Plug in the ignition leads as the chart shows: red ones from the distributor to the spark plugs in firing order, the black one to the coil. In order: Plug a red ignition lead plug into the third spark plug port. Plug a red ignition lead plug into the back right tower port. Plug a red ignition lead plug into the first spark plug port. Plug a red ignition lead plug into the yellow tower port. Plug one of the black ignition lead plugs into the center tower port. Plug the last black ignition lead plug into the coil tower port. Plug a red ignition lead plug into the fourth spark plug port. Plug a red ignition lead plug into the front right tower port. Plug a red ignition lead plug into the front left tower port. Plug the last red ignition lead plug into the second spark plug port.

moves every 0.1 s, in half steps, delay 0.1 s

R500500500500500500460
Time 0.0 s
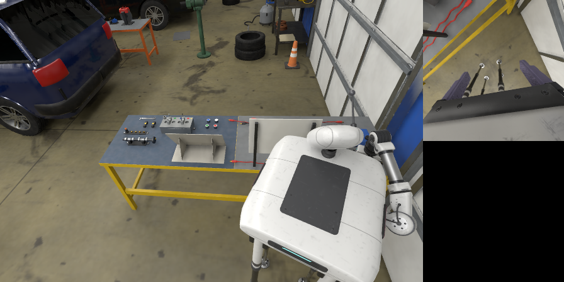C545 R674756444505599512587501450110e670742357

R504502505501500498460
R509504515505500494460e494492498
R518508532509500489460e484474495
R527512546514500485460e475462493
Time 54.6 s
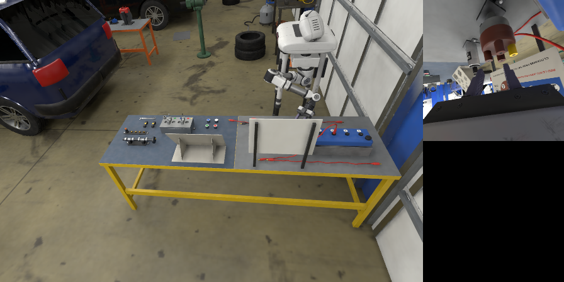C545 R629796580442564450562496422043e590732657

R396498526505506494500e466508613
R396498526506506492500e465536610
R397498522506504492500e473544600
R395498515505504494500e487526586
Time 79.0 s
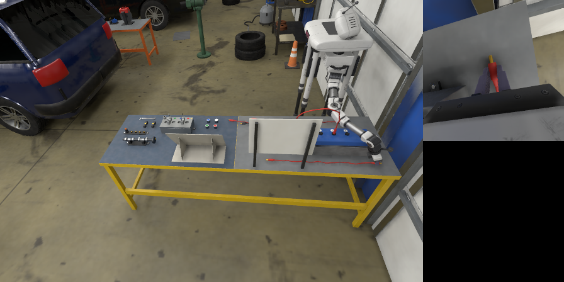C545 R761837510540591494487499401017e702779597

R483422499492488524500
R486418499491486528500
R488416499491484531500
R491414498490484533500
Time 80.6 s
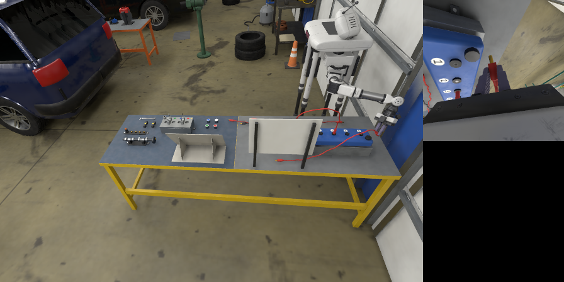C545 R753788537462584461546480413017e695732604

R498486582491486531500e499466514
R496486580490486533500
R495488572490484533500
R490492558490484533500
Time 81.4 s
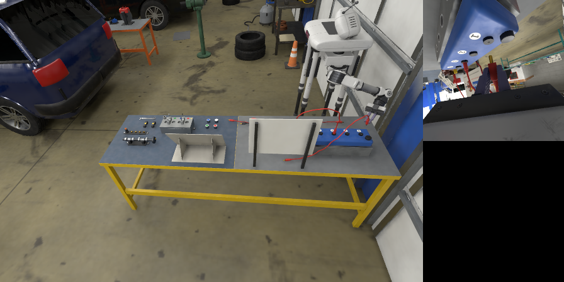C545 R746786557441551438571496430017e698720609

R476514472495492514500
R488512486497496508500
R496510495
R498506499
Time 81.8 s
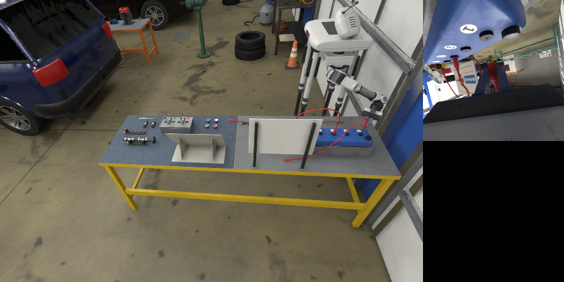C545 R741789552440543433574500433017e698721608

R500504500
hold
hold
hold
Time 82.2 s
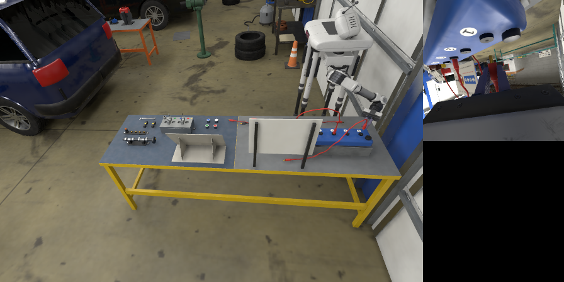C545 R742790552440543433574500433017e698722608

R500508500499500502500
R500518500499500504500
R500526500499500504500
R500530500
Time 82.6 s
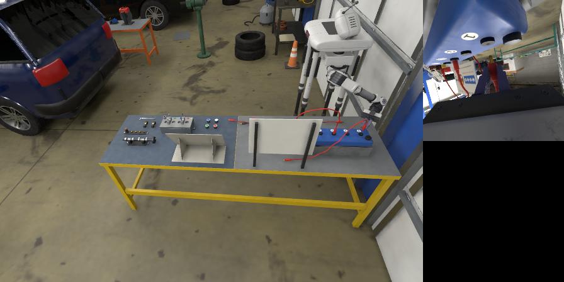C545 R741793552439542433574501433017e700724606

R501528498499500502500
R500526500
R500520500
R500514500
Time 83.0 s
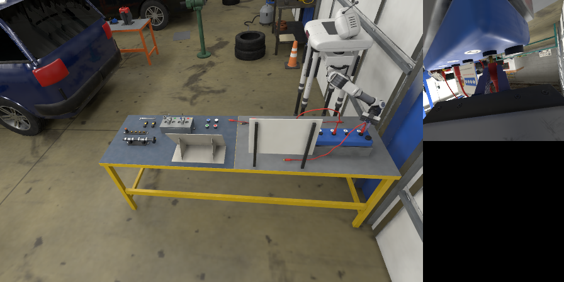C545 R741798552439541432574501433017e701727604

hold
R500506500
hold
hold
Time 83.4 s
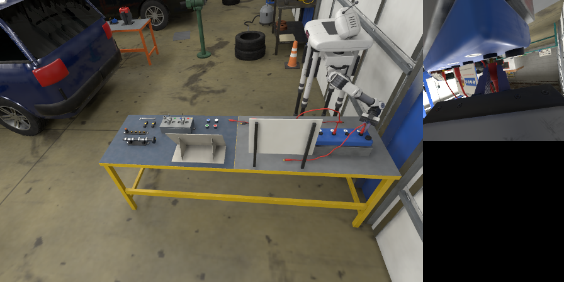C545 R741799552439541432574501433017e701728604

R500516500
R500528500501500498500
R498530499505500496500
R498530499508498493500
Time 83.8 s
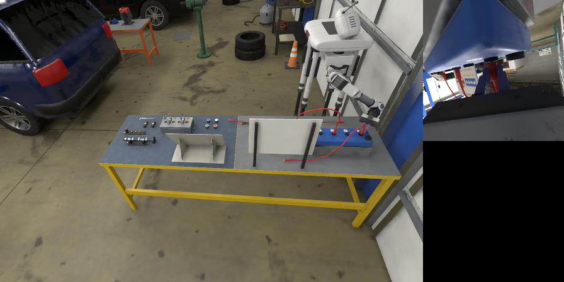C545 R741802552438540432574500433017e702729603

R497526498512500491500e480514502
R497528498514500488500
hold
R498526496509498495500
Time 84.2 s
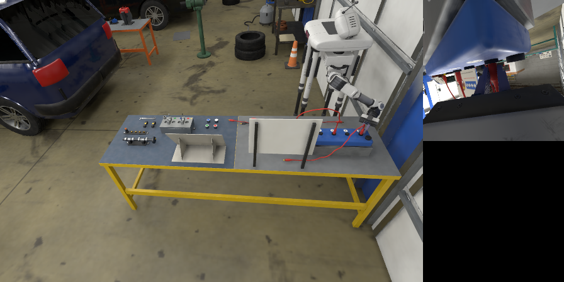C545 R741802552440544433574500433017e699730604

hold
hold
R498510499504500498500
R500498500500500500500
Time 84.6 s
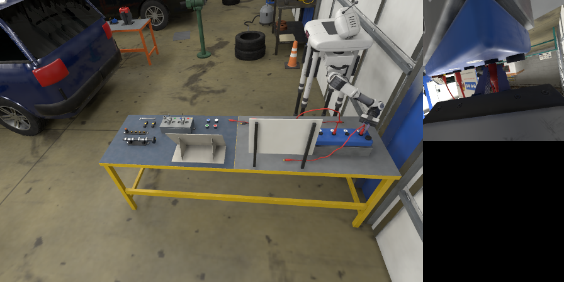C545 R741802552440545433574500433017e699730604

R500494500
hold
R500494500499500502500
hold
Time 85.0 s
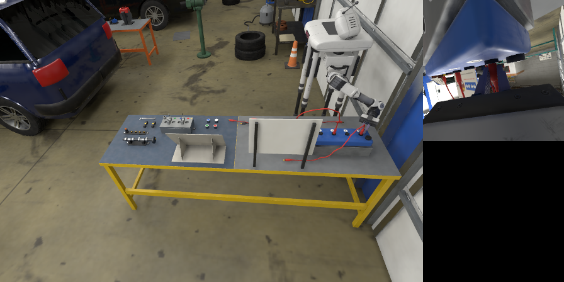C545 R741802552440545434574500433017e699729604

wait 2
R500494500497500500514
hold
R500494500499500502500
hold
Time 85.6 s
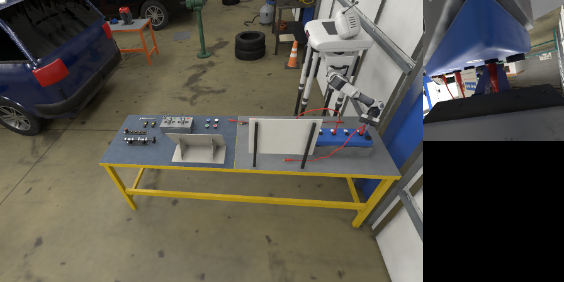C545 R741801551440545434574500433020e699729604

hold
hold
R502502501
R508496509
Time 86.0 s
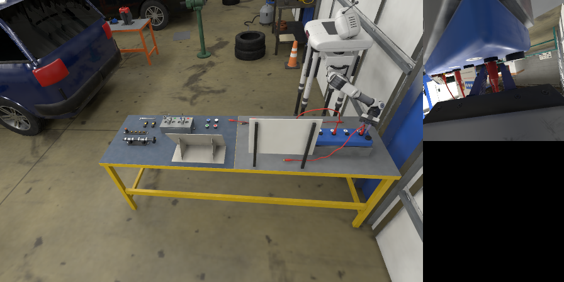C545 R741801552440544433574500433031e699729604

R514490518500500500513
R515482537501502498500
R508476555504506498500
R484476566506510495500
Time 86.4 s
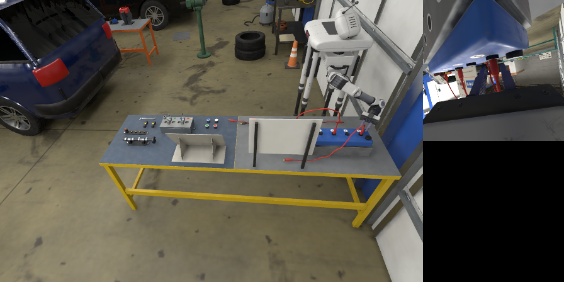C545 R744798558440545434574500432039e700726605

R455478571511516493500
R429484566512520491500e433484544
R412488555512520491500e419488556
R401492540511518493500
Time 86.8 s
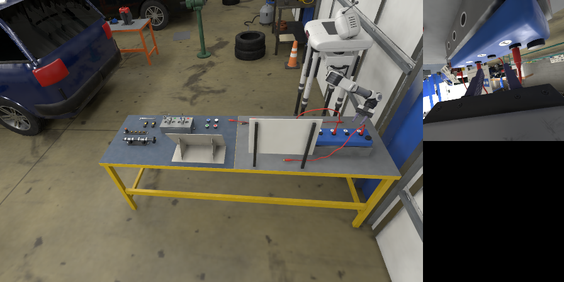C545 R732794572435553445565502424044e687723614

R396496526508518493500
R394500516506516492500e418498580
R393502508506514492500e408528583
R392504502505510494500e417532585
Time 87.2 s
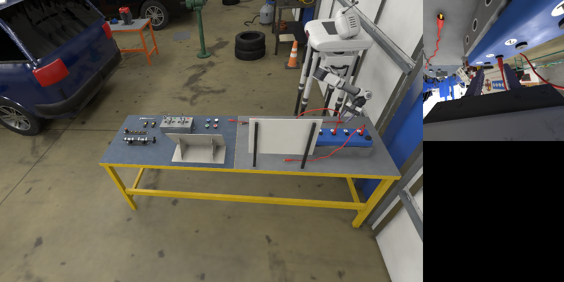C545 R710793577433560457556503417044e668723631

R393506498503510492500e434516588
R394508496501508493500e437528588
R394510494499506492500e438546586
R393510488497506490500e451538583
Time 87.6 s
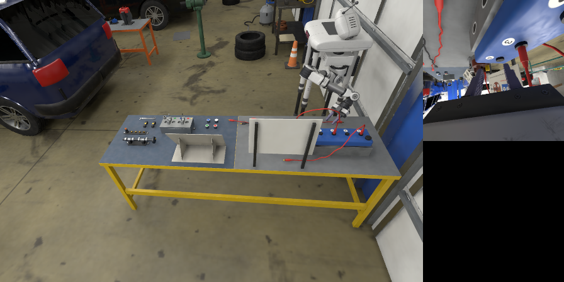C545 R687794576434565462551501414044e653730651

R398510482497504490500e468524574
R405512472497504488500e477520558
R411512461497504488500e482522539
R422512454497504490500e488522516
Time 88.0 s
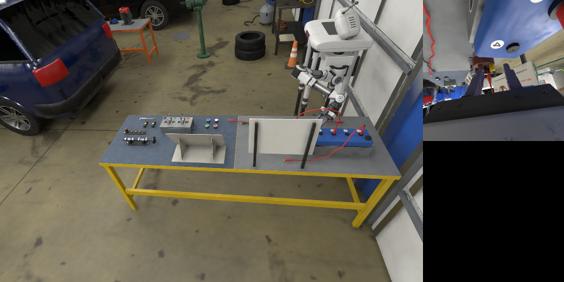C545 R665797570438570463547495412044e648735663

R436510448496504492500e494524495
R447508444496504492500
R454508442498504493500
R458506443499504492500
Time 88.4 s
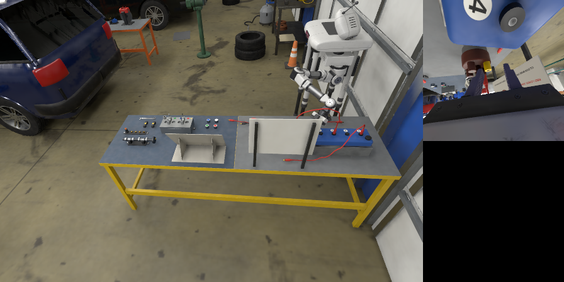C545 R651799559442573464544491411044e647740660

R458504443499506492500
R456502446499508492500
R452502450502508491500
R449502455503510490500
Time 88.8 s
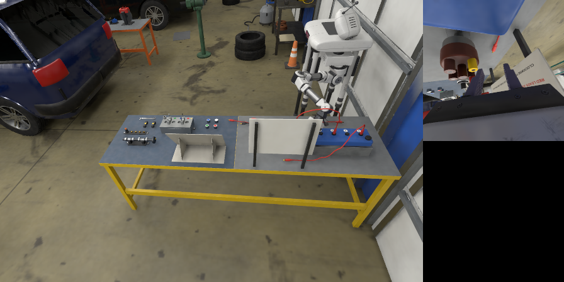C545 R641799546445577467538488408044e649744652

R444502462503512490500
R440510469503512492500
R440518476505512494500
R446532481506510495500
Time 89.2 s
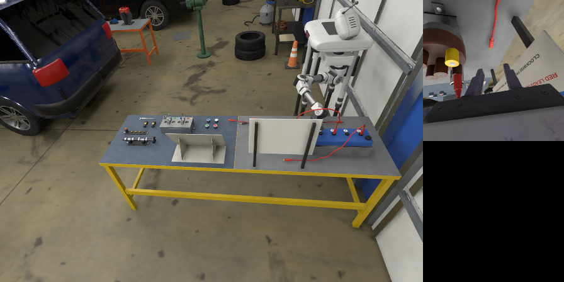C545 R628801538448581474529489405044e651748643

R453544486507506498500
R457556490506504502500
R463562492508502503500
R471564492508500506500
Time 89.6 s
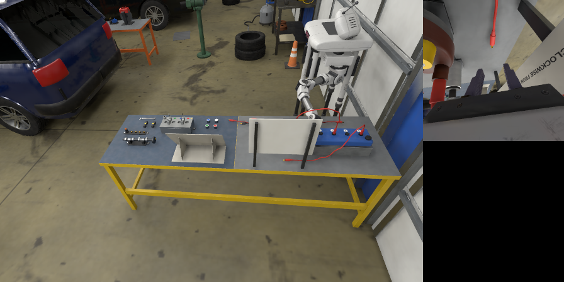C545 R617811535448583481524493403044e654755636

R475562493508498506500
R482552494506500505500
R488542496
R495526496500500503500
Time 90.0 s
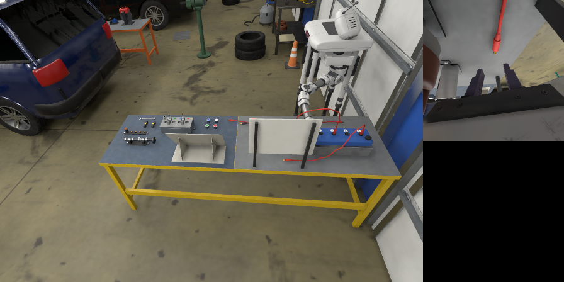C545 R612824534445582486525500403044e657761631

R498514499
hold
hold
hold
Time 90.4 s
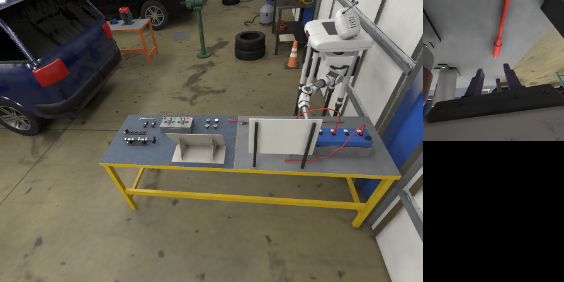C545 R612827533444582486525500403044e657762630

hold
R501512496
R500526490
R504542485501498498500
R505550484
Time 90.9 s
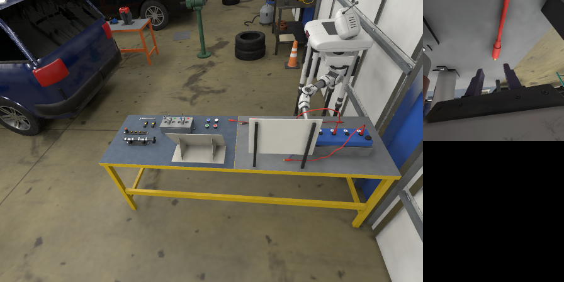C545 R612830532444582486525500403044e659765628

R503546487
R502538491
R501524496
R500512497
